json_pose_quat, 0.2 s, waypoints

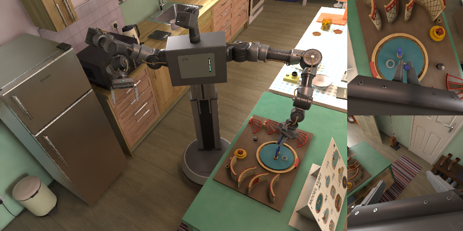R 445 -386 539, 76 14 -64, 35 -91 22, 110. L 443 448 133, 28 -39 -88, -83 -56 -1, 10. Base. Camera 1461 110 1437, -69 -17 -70, -9 98 -15
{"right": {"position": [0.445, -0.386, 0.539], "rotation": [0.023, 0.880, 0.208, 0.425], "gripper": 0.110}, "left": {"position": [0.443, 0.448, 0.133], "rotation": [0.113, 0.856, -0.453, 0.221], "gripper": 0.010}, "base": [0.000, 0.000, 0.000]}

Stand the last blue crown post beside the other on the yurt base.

{"left": {"gripper": 0.000}}
